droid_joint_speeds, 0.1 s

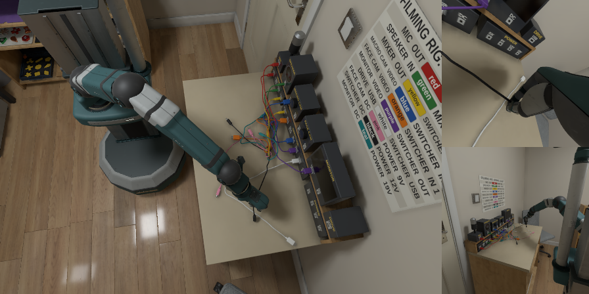R joints -45 50 66 25 -8, 577 529 70, 9 -3 -100, 62 78 3, 0, tips 14 42 125, 17 50 125, 6 45 62. Torso joints 506. Base. Camera 703 352 996, -37 10 -92, 17 98 4

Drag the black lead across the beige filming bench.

[0.01, 0.05, 0.10, -0.09, 0.08, 1.00, 0.000, 0.000, 0.000, 0.000, 0.000, 0.000, 0.000, 0.000, 0.000, 0.000, 0.000, 0.000, 0.00]
